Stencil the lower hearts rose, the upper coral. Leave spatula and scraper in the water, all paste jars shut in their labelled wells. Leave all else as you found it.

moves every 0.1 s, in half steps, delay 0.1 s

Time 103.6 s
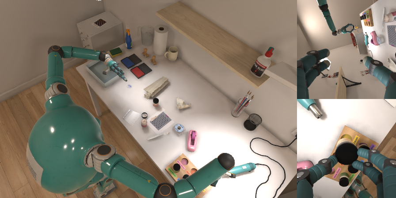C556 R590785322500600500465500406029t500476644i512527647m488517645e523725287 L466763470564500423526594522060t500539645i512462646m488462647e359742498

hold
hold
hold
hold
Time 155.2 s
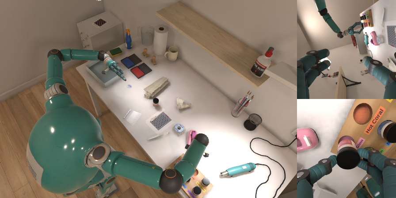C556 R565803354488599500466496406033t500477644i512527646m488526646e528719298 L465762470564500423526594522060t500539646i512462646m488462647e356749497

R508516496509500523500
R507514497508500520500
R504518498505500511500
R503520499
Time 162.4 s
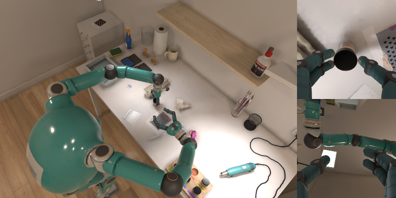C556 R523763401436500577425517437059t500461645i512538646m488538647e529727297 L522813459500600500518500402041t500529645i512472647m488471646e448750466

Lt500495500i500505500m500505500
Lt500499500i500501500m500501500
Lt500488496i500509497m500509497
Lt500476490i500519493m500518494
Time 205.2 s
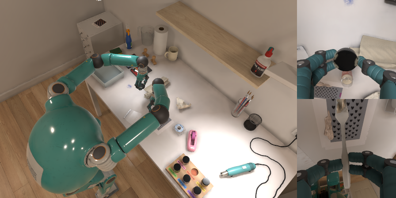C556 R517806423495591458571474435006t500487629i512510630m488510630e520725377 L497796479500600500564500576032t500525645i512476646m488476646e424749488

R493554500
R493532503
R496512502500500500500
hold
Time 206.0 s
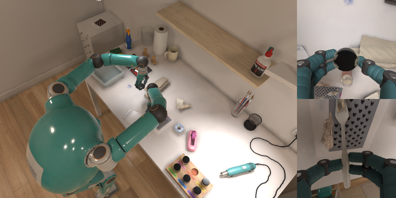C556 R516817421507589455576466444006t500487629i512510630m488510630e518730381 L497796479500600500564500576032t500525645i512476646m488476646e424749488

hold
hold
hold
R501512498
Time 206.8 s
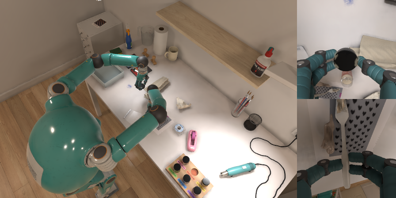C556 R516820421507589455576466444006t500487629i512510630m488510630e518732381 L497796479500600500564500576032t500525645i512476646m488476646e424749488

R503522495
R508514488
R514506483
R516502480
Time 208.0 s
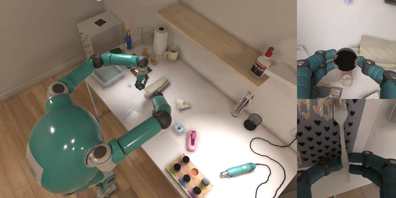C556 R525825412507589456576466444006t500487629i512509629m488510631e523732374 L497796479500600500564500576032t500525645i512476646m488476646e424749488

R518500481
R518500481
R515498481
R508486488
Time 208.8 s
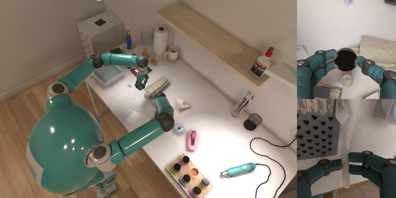C556 R527820408507589456576466444006t500487629i512510630m488509630e526729369 L497796479500600500564500576032t500525645i512476646m488476646e424749488

R448498540e473502542
R447500541
R452502538
R470512523
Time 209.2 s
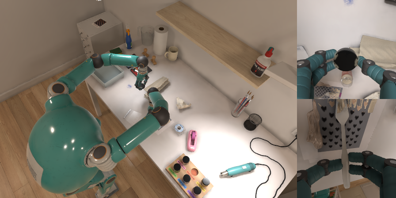C556 R516820416507589455576466444006t500487629i512510630m488509630e521729377 L497796479500600500564500576032t500525645i512476646m488476646e424749488

R487522508
R498524499
R503522495
R510514490
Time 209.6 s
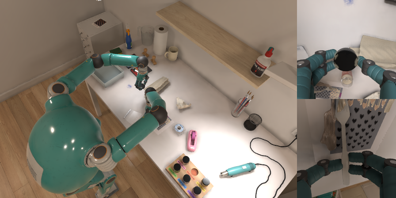C556 R513824418507589455575466444006t500487629i512510630m488509630e519732381 L497796479500600500565500576032t500525645i512476646m488476646e424749488

R514506483
R516502480
R518500481
R516500480
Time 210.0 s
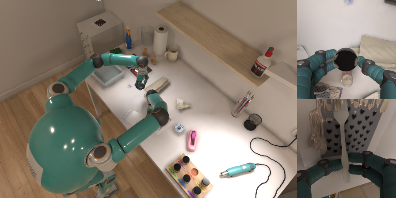C556 R516825415507589456576466444006t500487629i512509629m488510630e521733378 L497796479500600500564500576032t500525645i512476646m488476646e424749488

R516502480
R515502481
R518500481
R518500481
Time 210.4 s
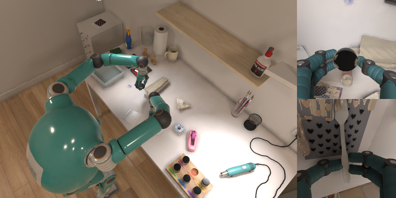C556 R520825411507589456576466444006t500487629i512509629m488510630e523732375 L497796479500600500564500576032t500525645i512476646m488476646e424749488

R516502480
R516502480
R516500480
R516500480e506492487
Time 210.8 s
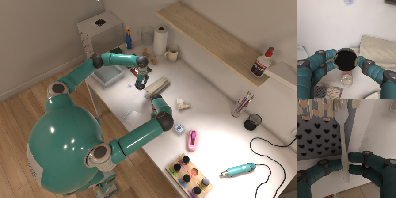C556 R524825406507589456576466444006t500487629i512509629m488510630e525731371 L497796479500600500564500576032t500525645i512476646m488476646e424749488

R514498483
R511486491i500486493m500483488
R503472495
R494462488
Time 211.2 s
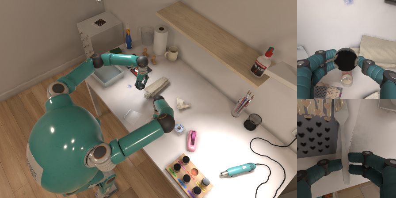C556 R526824403507589455576466444006t500487629i512509630m488510630e527729368 L497796479500600500564500576032t500525645i512476646m488476646e424749488

R484460477
R478460468
R478464465i500485491
R486478478
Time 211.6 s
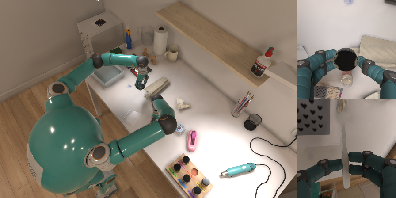C556 R523815398507589455576466444006t500487629i512510631m488509630e528722363 L497796479500600500565500576032t500525645i512476646m488476646e424749488

hold
hold
hold
R500480500504504501500
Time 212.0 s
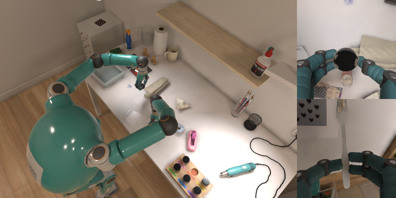C556 R522813396507589455575466444006t500487629i512510630m488509630e528720360 L497796479500600500564500576032t500525645i512476646m488476646e424749488

R498466499510512500500
R498484496524526497500e508474452
R495514494534538497500 L501500498500502500500
R493528493539544496500 L508502491500518500500
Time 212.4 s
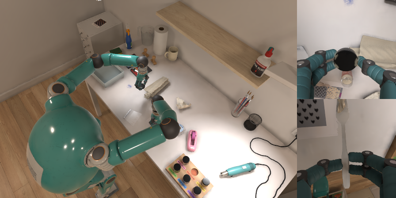C556 R521810396503594466566473430006t500487629i512510630m488509630e529716354 L497796479500600500565500576032t500525645i512476646m488476646e424749488

R494534491539546496500 L515502481500536500500
R496540492535542495500 L523506470500560500500
R496546495531536494500 L530506460500580500500
R495550497521522498500 L534508453500594500500
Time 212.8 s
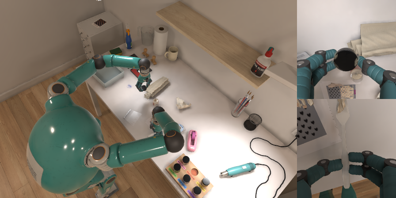C556 R520818395500600493540494408006t500487629i512510630m488509630e533717339 L501797474500600500587500550032t500525645i512476646m488476646e427749486

R497552498 L538508451500602500500
R500542500 L540510450499604502500
R502528501e501508516 L540508450497604501500
R500512500e500500510 L536508452498598499500
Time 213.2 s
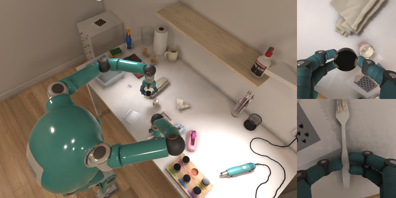C556 R519828395500600500533500406006t500487629i512510630m488509630e535722338 L509799463499600500597501477032t500525645i512476646m488476646e436749479

L531506458500586500500
L524504468500566500500
L516504480498544499500
L508502491498522499500
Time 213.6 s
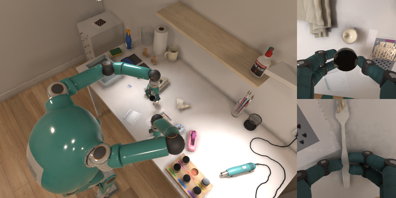C556 R519828395500600500534500406006t500487629i512509630m488509630e535722339 L515800455499600500571501430032t500525645i512476646m488476646e443748472

hold
hold
Rt500513492i500488493m500487492
Rt500505498i500496498m500495498 L500500500
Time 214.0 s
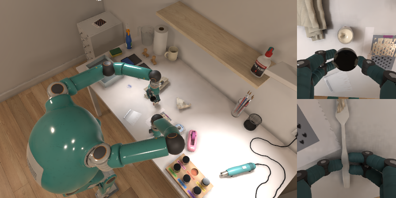C556 R519828395500600500534500406006t500487629i512509630m488509630e535722339 L516800454500600500564500423032t500525645i512476646m488476646e444748471

Rt500499500i500501500m500501500
Rt500498500i500502500m500502500
Rt500497500i500503500m500503500
Rt500496500i500504500m500504500 Li500527489
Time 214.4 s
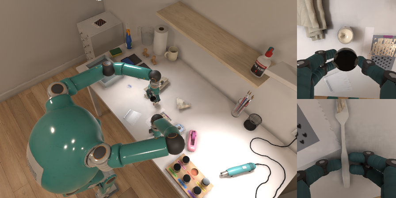C556 R519828395500600500534500406010t500484629i512511630m488511630e535722339 L516800454500600500564500423032t500525645i512476646m488476646e444748471

Rt500493501i500510500m500509500
Rt500492501i500510500m500507500
Rt500493501i500508500
Ri500502500
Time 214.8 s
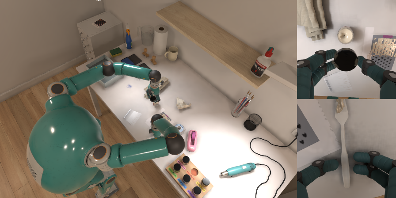C556 R519828395500600500534500406023t500479629i512519630m488518630e535722339 L516800454500600500564500424032t500525645i512476646m488476646e444748471

R500498500t500497500i500499500
R500484500
R502466501t500501500
R500448500t500504500
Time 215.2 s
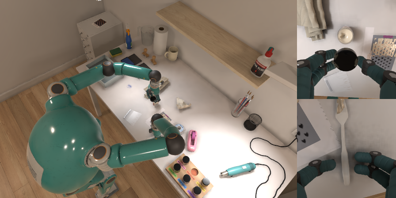C556 R519826395500600500534500406029t500474629i512521630m488520630e534721338 L516800454500600500564500424032t500525645i512476646m488476646e444748471

R499436502
R500422500t500503500
R500414500e486456471
R500428500
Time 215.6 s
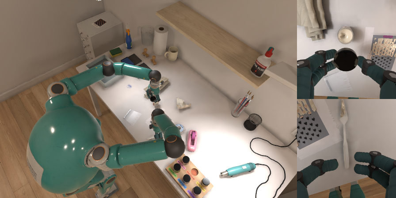C556 R519811395500600500533500406025t500478629i512520630m488520630e533715332 L516800454500600500564500424032t500525645i512476646m488476646e444748471

R499450502
R500476500
hold
R500500500
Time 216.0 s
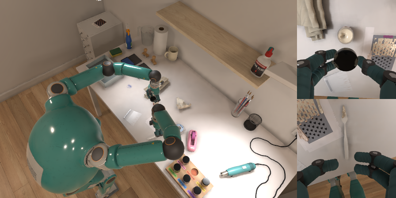C556 R519801395500600500534500406025t500478629i512520630m488520630e531709329 L516800454500600500564500424032t500525645i512476646m488476646e444748471

hold
Ri500500501m500501501
Rt500494506i500506506m500506506
Rt500479515i500522515m500523515
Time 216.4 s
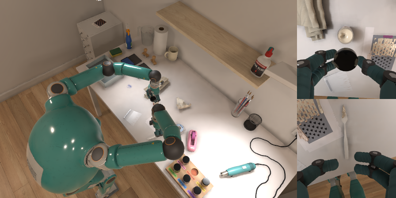C556 R519801395500600500534500406025t500478630i512521631m488520631e531709329 L516800454500600500564500424032t500525645i512476646m488476646e444748471

Rt500464517i500541516m500541516
Rt500456510i500545509m500545509
Rt500468502
Rt500481498i500515498m500516498
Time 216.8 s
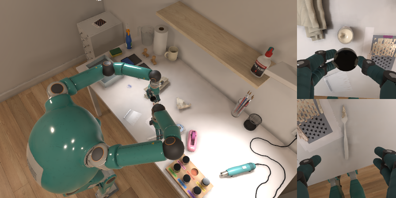C556 R519801395500600500534500406111t500436648i512565648m488565648e531709329 L516800454500600500564500424032t500525645i512476646m488476646e444748471

Rt500493498
hold
L502502501501500498500
Ri500501500 L509516511511500488500
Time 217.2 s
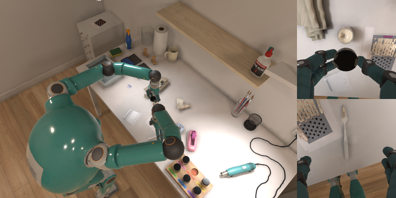C556 R519801395500600500534500406126t500425646i512573647m488574647e531709329 L516800454500600500564500424032t500525645i512476646m488476646e444748471

L517532521519500479500
L517538521517502478500
L514536515512502482500
L510528510507500490500
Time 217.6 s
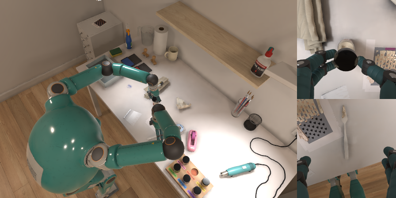C556 R519801395500600500534500406126t500425645i512574647m488574647e531709329 L520807458514598511564500423032t500525645i512476646m488476646e441750474

L505520506
L507510505
L507504507498500503500
L507502507491500513500
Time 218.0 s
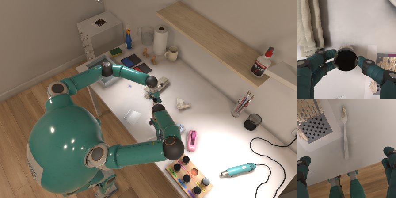C556 R519801395500600500534500406126t500425645i512574647m488574647e531709329 L521810460516598513564500423032t500525645i512476646m488476646e441753474

L505502503484500520500
L504504501484500520500
L502506501487500515500
L502508501493500510500
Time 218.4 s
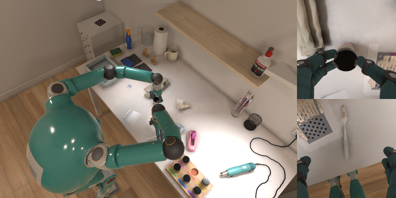C556 R519801395500600500534500406126t500425645i512574647m488574647e531709329 L522811460503600502564500423032t500525645i512476646m488476646e446752468

L500510500498500503500
L500508500
hold
hold
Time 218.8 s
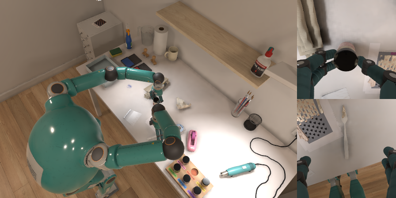C556 R519801395500600500534500406126t500425645i512574647m488574647e531709329 L522812461500600500564500423032t500525645i512476646m488476646e448753465

Rt500509500i500491500m500492500 Lt500483495i500514496m500513496
Rt500512500i500488500m500488500 Lt500501500i500501500m500501500
Rt500511500i500489500m500489500 Lt500502500i500499500m500499500
Rt500508499i500490499m500490499 Lt500502500i500498500m500498500
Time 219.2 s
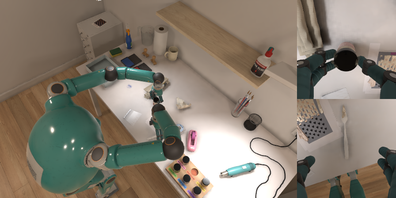C556 R519801395500600500534500406113t500435646i512564647m488564647e531709329 L522812461500600500564500423035t500527645i512475646m488475646e448753465

Rt500507500i500489500m500489500 Lt500503500i500497500m500497500
Rt500506500i500489500m500489500 Lt500507500i500492500m500492500
Rt500506500i500488500m500488500 Lt500512500i500488500m500489500
Rt500507500i500488500m500489500 Lt500509500i500491500
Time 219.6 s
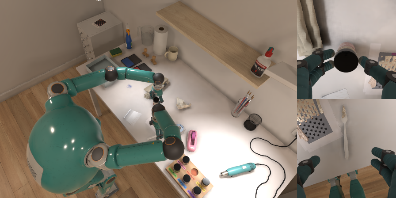C556 R519801395500600500534500406092t500443646i512551647m488552647e531709329 L522813461500600500564500423046t500532645i512469646m488469646e448753465

Rt500508500i500488500m500489500 Lt500505500
Rt500508500i500495500m500495500 Lt500501500
Rt500508500i500495500m500495500
Rt500509500i500496500m500495500
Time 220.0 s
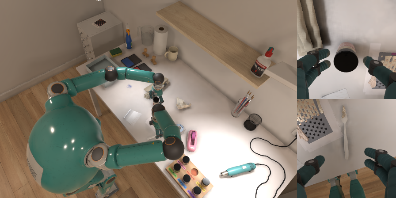C556 R519801395500600500534500406072t500452646i512540647m488541647e531709329 L522813461500600500564500423060t500539645i512462646m488463646e448753465

Rt500509500m500496500
Rt500506499i500492499m500492499
Rt500502500i500499500m500499500
Rt500508499i500495499m500494499
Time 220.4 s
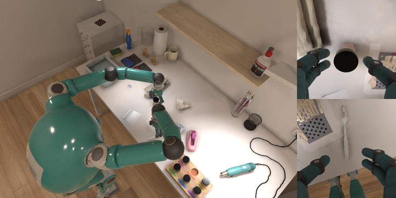C556 R519801395500600500534500406056t500461645i512534646m488535646e531709329 L522813461500600500564500423060t500539645i512462646m488462646e448753465

Rt500501500i500503500m500502500 L500486500
L500458500
L492430502494488498500
L478412504481468496500
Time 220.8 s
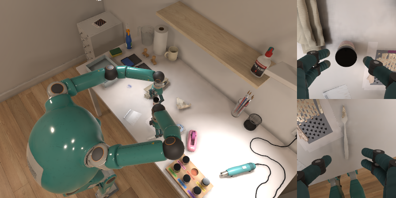C556 R519801395500600500534500406055t500463645i512535646m488535646e531709329 L522807460500600500565500424060t500539645i512462646m488462646e448751465

R499486502 L460416509468444493500
R499464504 L446438511456422489500
R502456528500492500500 L436456512446412490500
R503466570500478500500 L432462511441410494500
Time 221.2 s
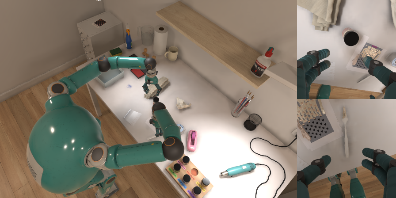C556 R519796396500600500534500406056t500463645i512536646m488536646e530708328 L513791462513596476591479464060t500539645i512462646m488462646e436748480

R505480603500468500500e493498592 L432464511437412500500
R506490615500464500500e488506606 L433464512430416510500
R506494618500464500500 L434464511424424516500
R506496618500464500500 L436462509419430519500
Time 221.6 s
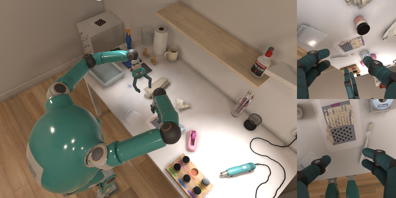C556 R520793415500600500553500415056t500463645i512536646m488536646e529708345 L500783463533581452593478529060t500539645i512462646m488462646e409757495

R506496618501464498500 L433464510415436524500
R508496619503464499500 L434464511414442530500
R508496615503464499500 L436464509411454534500
R509496608501466498500 L438466509409466537500e417534489
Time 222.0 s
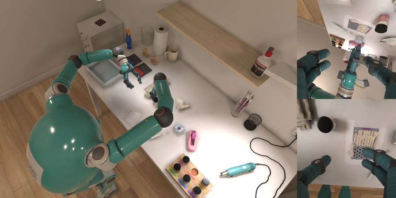C556 R521792441500600500574500432056t500463645i512536646m488536646e523715368 L486774465551551431567526569060t500539645i512462646m488462646e384763498

R508502588501472498500 L441468508410472535500
R505518557501482498500 L444468508414476533500
R505524525501492498500 L452472503426482530500
L466480501445488520500
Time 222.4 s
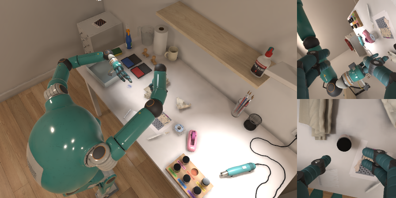C556 R522794460500600499587500450056t500463645i512536646m488536646e512725386 L472765466561512422535585540060t500539645i512462646m488462646e366769496

R502502501 L478488500465494512500
hold
R502500501 L499500502497500501500
hold
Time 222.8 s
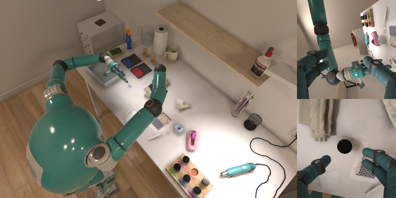C556 R522794461500600500587500450056t500463645i512536646m488536646e512726387 L468762467564500423526594522060t500539645i512462646m488462646e358770493

hold
R497526501
R493550503
R492564502
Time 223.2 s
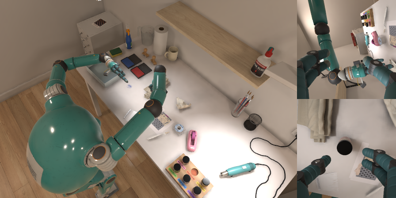C556 R522798461500600500587500450056t500463645i512536646m488536646e512727387 L468763467564500423526594522060t500539645i512462646m488462646e358771493

R492562502
R494556501
R499546502
R500526500
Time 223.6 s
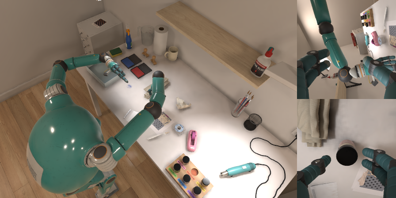C556 R520811461500600500587500450056t500463645i512536646m488536646e512734388 L468763467564500423526594522060t500539645i512462646m488462646e358771493

hold
hold
hold
R500500500
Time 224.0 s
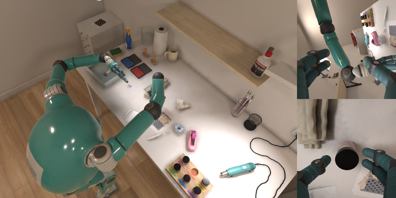C556 R520813461500600500587500450056t500463645i512536646m488536646e512736389 L468763467564500423526594522060t500539645i512462646m488462646e358771493

Rt500505500i500495500m500495500
hold
Rt500505500m500495500
Rt500505500i500495500m500495500
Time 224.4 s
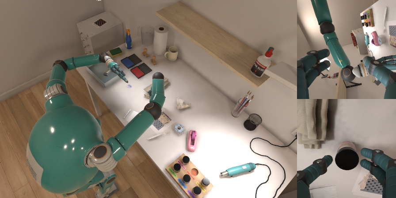C556 R520813461500600500587500450049t500467645i512533646m488532646e512736389 L468763467564500423526594522060t500539645i512462646m488462646e358771493

Rt500505500i500495500m500495500
Rt500505500m500495500
Rt500505500i500495500m500495500
Rt500505500i500495500m500495500
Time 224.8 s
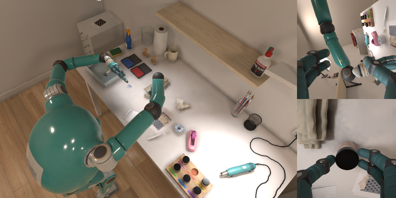C556 R520813461500600500587500450039t500471645i512528646m488527646e512736389 L468763467564500423526594522060t500539645i512462646m488462646e358771493

Rt500499500m500501500
Rt500507498i500496499m500495499
Rt500520493i500487496m500486496
Rt500531487i500478493m500477492
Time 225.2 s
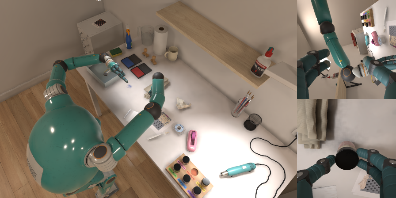C556 R520813461500600500587500450036t500473645i512526647m488526647e512736389 L468763467564500423526594522060t500539645i512462646m488462646e358771493

R500486500t500532485i500476491m500474490
R500462500i500474490m500473490
R498430499503500502500e506452487
R496404495507500505500
